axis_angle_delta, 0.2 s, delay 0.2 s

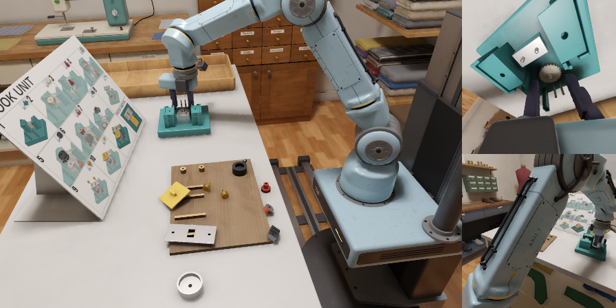R 555 -204 59, -1 0 -100, 93 -36 -1, 39. Camera 533 727 542, -8 -81 -59, -99 12 -3

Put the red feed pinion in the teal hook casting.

position: -1.9 4.0 5.7; rotation: -0.02 -0.05 -1.00 1.9; gripper: 1.8
